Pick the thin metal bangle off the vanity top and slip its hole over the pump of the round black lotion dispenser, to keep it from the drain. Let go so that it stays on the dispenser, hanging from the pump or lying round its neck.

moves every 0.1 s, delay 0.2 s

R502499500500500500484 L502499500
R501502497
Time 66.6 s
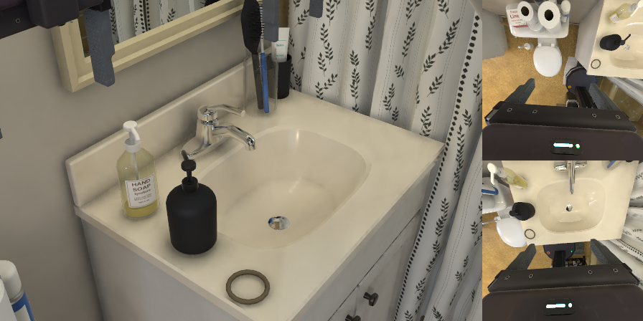C536 R520589454500600500563500578110e596507451 L457568358500600500563500578110e512497305

R500506492501499501500
R497514484502497503500
R494522475503496504500
R492531467504495505500
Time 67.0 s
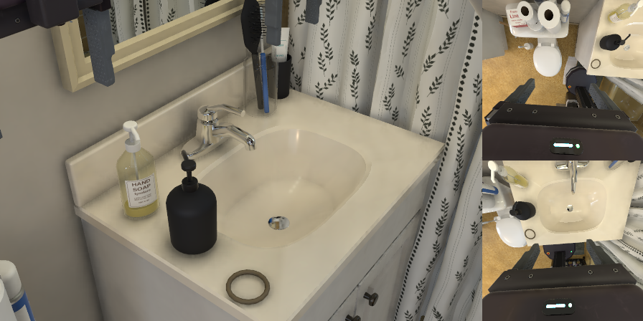C536 R519591451499600501562500579094e596507451 L457568358500600500563500578110e512497305

R489538460504493507500e483522504
R487543456504492508500
R487547455505492509500e473530498
R488548456505492509500e471534495
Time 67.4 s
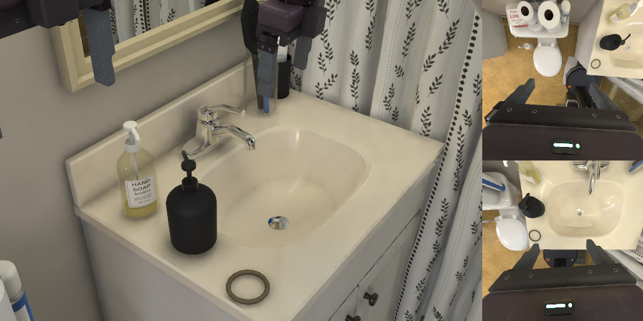C536 R514606436490599507554500584094e591513453 L457568358500600500563500578110e512498305

R488550457504492509500e470533488
R489552460504492509500e472539488
R489554463503492509500e475557493
R490555467503492509500e481563494
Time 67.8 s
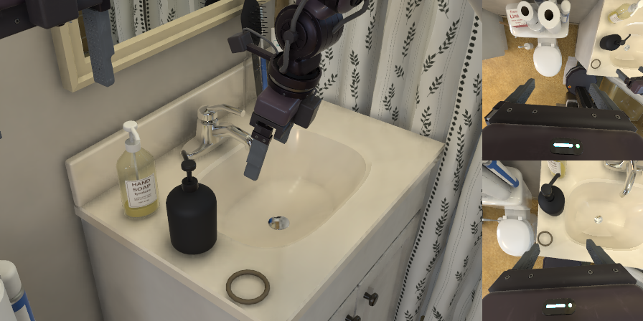C536 R508628417477597512543500590094e579526450 L457568358500600500563500578110e512497305

R492555472503493509500e487562491 Le499501505
R494551479503494508500e494557493
R496546486503494507500e499546494
R498537493502496505500
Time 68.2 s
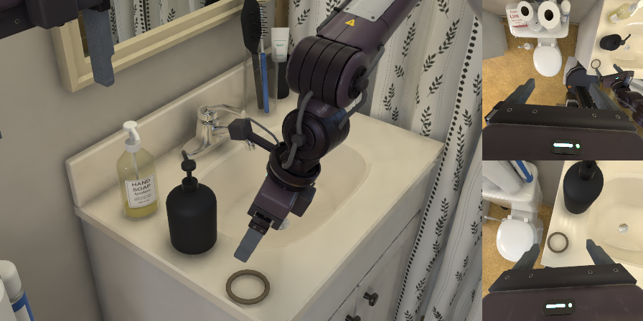C536 R503652402464592512533500594094e570551447 L457568358500600500563500578110e512498305

R500525498
R501515500
R501507501
R502503501
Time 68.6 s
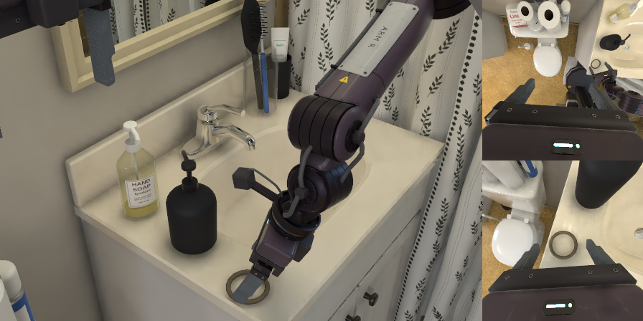C536 R502666399458590513529500596094e570566444 L457568358500600500563500578110e512497305

R502500501
hold
hold
hold
hold
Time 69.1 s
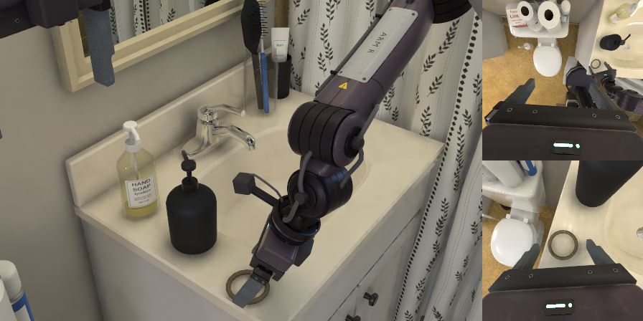C536 R502668399458590513529500596094e570567443 L457568358500600500563500578110e512497305

hold
R502498501
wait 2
R502500500
R500503500
R499506501
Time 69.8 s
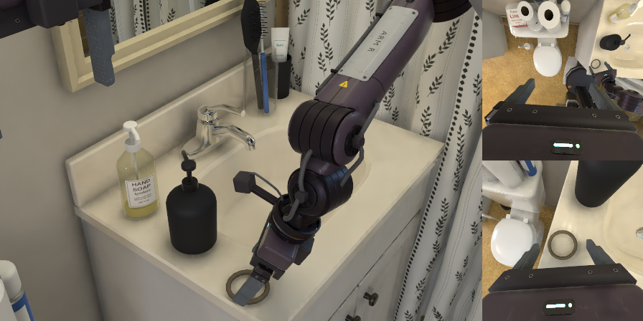C536 R502667399458590513529500596094e570567444 L457568358500600500563500578110e512497305

R498509501500499500500
R499510500
R500508500
R500504500
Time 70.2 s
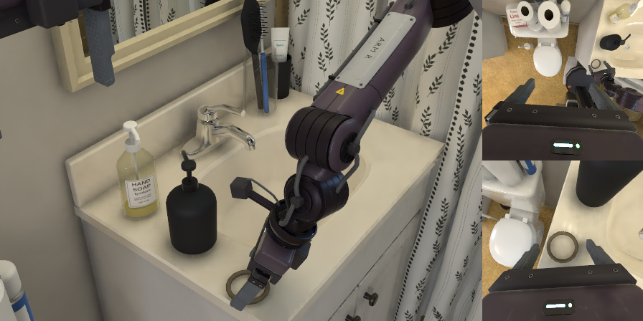C536 R501671400458590513528500596094e570569443 L457568358500600500563500578110e512497305

hold
hold
R502499500500500500466
hold
hold
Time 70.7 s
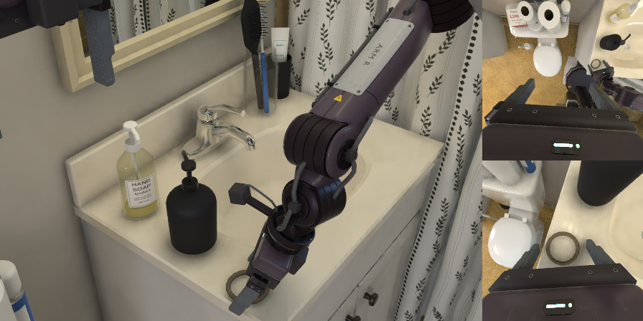C536 R500673400458590513528500596094e570570442 L457568358500600500563500578110e512497305

hold
hold
hold
hold
hold
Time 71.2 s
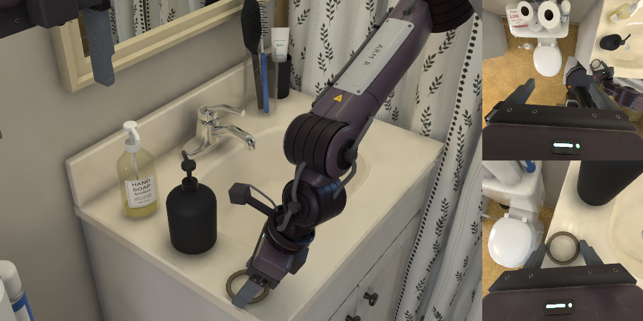C536 R500673400458590513528500596068e570570442 L457568358500600500563500578110e512497305

hold
R501500500500500500490
hold
hold
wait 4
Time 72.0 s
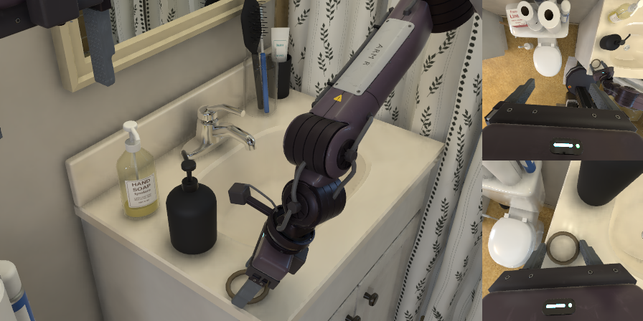C536 R500673400458590513528500596068e570570442 L457568358500600500563500578110e512497305

R503494500
R504487500499500500500
R505477502497502499500
R506468505494504497500
R505461510492505496500
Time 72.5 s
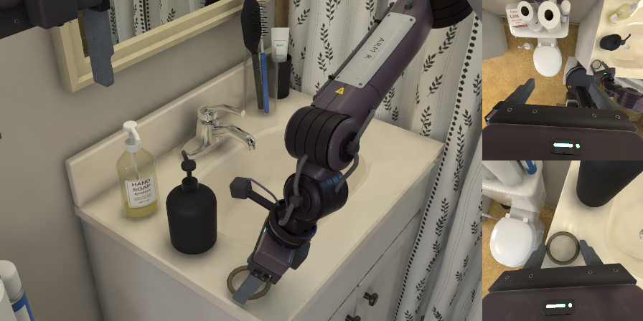C536 R501669400458590512529501596068e570569443 L457568358500600500563500578110e512497305

R503457516490506495500
R500457522488506494500e515479522
R497458526487507494500
R492460529488507494500
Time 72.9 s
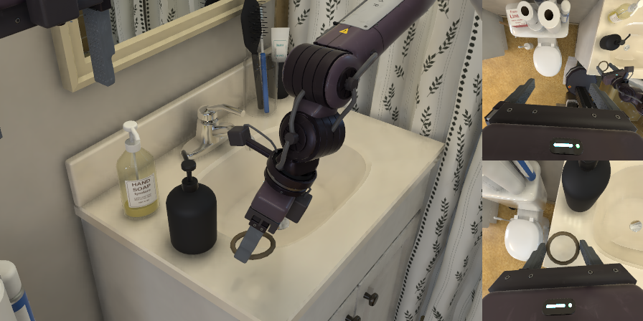C536 R502652405465594502537511592068e575562452 L457568358500600500563500578110e512497305

R489464531488507493500
R484467533488507494500
R480470533488507494500
R476475531488506494500
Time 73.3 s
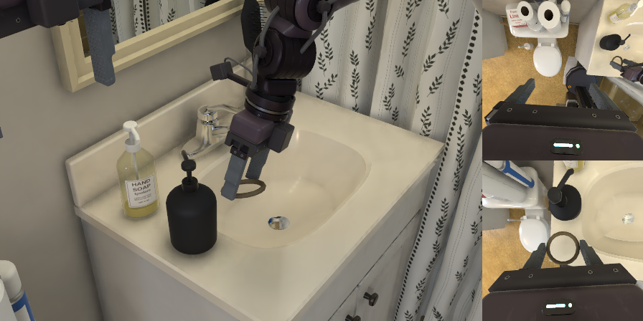C536 R498635418474596488548524584068e581555459 L457568358500600500563500578110e512497305

R472481528489506494500e474486474
R473488520491506495500e470484462
R474492513493505497500e468491456
R479496508495504498500e469502451
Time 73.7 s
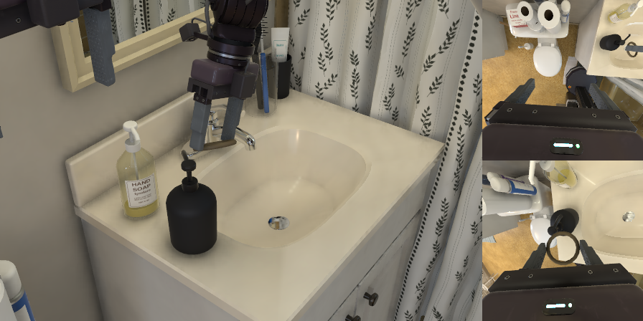C536 R486626431481594473558533574068e576550454 L457568358500600500563500578110e512497305

R485497505496503499500e474511450
R491497502e483512463
R496497500e493506483
R502499500499501500500e498503495
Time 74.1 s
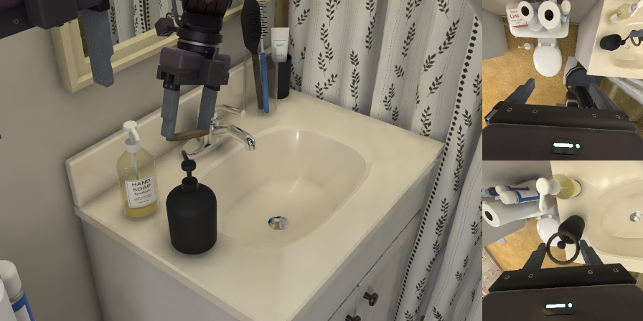C536 R476625434483593466563537568068e564549435 L457568358500600500563500578110e512497305

Re498503498
R505500500500500500500
hold
hold
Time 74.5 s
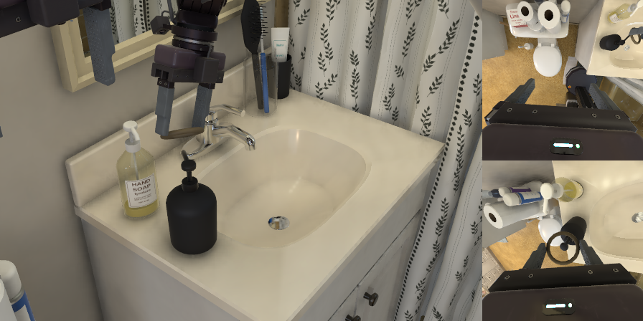C536 R475624435482592466563537568068e562550431 L457568358500600500563500578110e512497305

R504500500
R504502502
R504507503
R504511503e501506502
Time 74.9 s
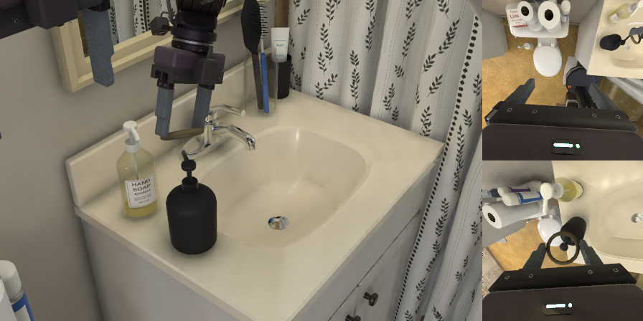C536 R475625435483592466563537568068e562551430 L457568358500600500563500578110e512497305

R504514501e501507503
R504515500e500510500
R505514494e501509499
R507511489
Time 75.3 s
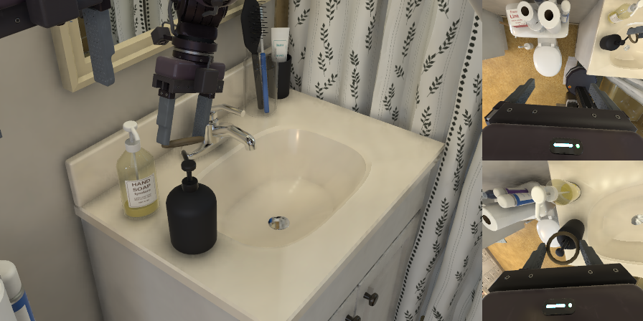C536 R475630436483592466563537568068e562552431 L457568358500600500563500578110e512497305

R508507486
R509503485
R509502486505500501500
R508503490511500503500
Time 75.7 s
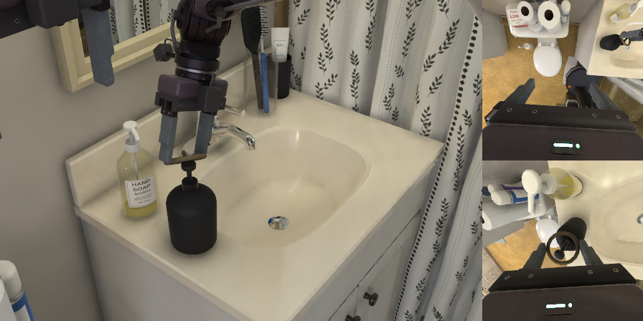C536 R476635431483592466563537568068e563554433 L457568358500600500563500578110e512497305

R506503493515500504500
R504504497516500505500
R503506499517500505500
R502507500517500505500
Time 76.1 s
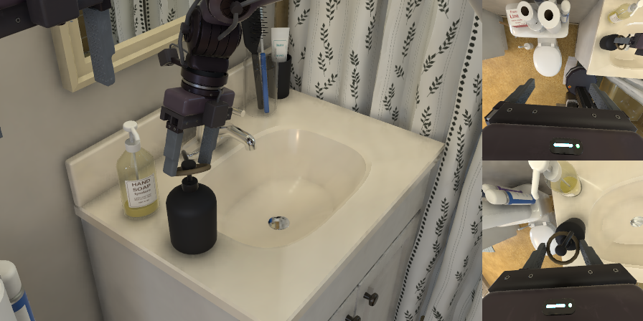C536 R478637427478596483562527574068e567551441 L457568358500600500563500578110e512497305

R502507500517500505500
R502508500517500506500e496506493 Le498501505
R502509500517500505500e495512492
R502509500515500505500e494514490 Le498501505
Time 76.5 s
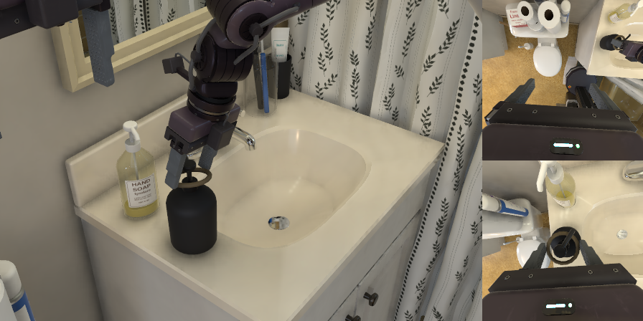C536 R478640427471595508560512579068e567550441 L457568358500600500563500578110e512497305

R502508500511500504500e496514491
R502508500e497513493
R503506500502500500500e498511495
R502503501e499508497
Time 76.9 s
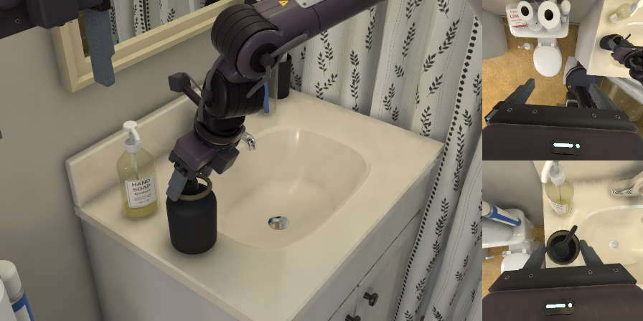C536 R478644427465590526560500580068e566555439 L457568358500600500563500578110e512498305

Re500507499
hold
R503500500
hold
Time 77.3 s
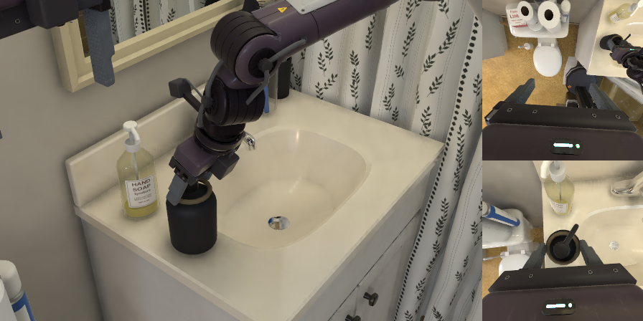C536 R478646427465590527560500580068e566558439 L457568358500600500563500578110e512498305

R503500500500500500522
hold
hold
R502500500
hold
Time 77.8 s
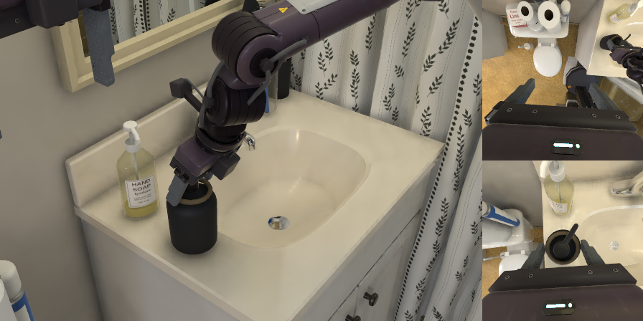C536 R478646427465590527560500580079e566558439 L457568358500600500563500578110e512498305

R502495499
R503489499
R505480498
R508471497499500501500
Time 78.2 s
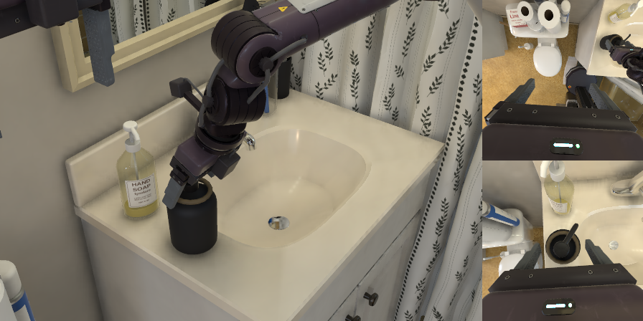C536 R478645427465590527560499580090e566558439 L457568358500600500563500578110e512498305

R511463495e505480509
R515458493498500502500e508477512 Le497500504
R520462492498500503500
R527472494498500504500
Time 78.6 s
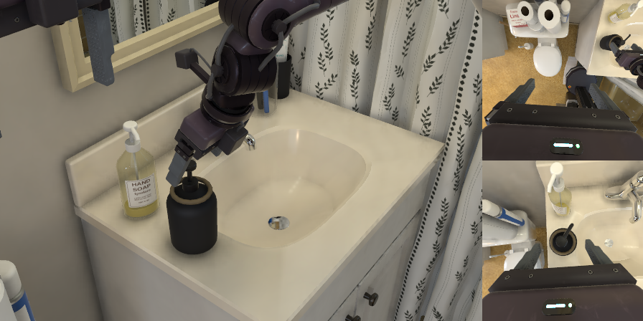C536 R481631425464590526560501580090e568551443 L457567358500600500563500578110e512497305

R525480496498500504500
R520490497
R513495497499500501500
R507498498
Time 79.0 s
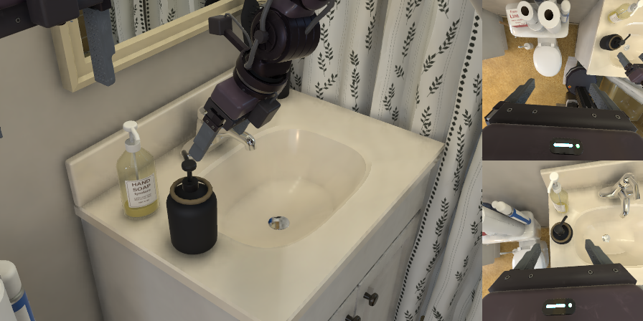C536 R491620422458588523559507580090e575545452 L457568358500600500563500578110e512497305

hold
hold
hold
hold
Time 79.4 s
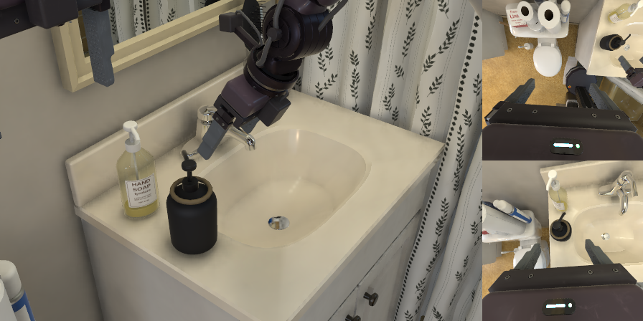C536 R493619422458588522559508580090e577545454 L457568358500600500563500578110e512497305

hold
R502499500
R503499500
hold
R502499500
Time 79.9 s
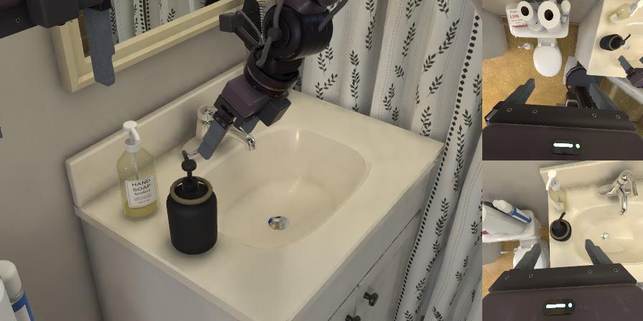C536 R493619422458588522559508580090e577545454 L457568358500600500563500578110e512497305

hold
hold
hold
hold
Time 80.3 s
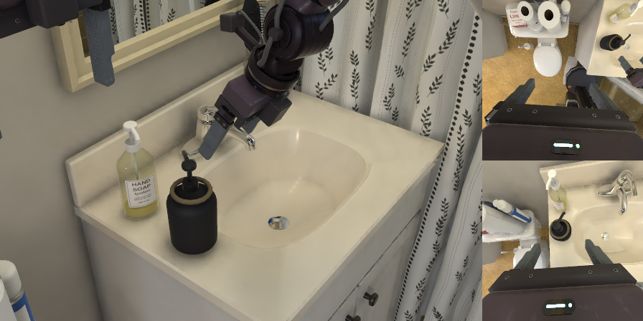C536 R494619422458588522559508580090e577545454 L457568358500600500563500578110e512497305

hold
hold
hold
hold
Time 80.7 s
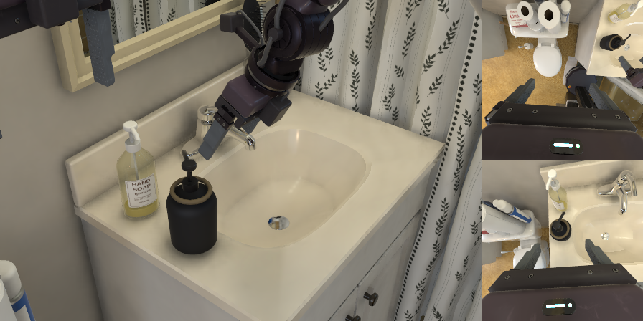C536 R494619422458588522559508580090e577545454 L457568358500600500563500578110e512497305

done
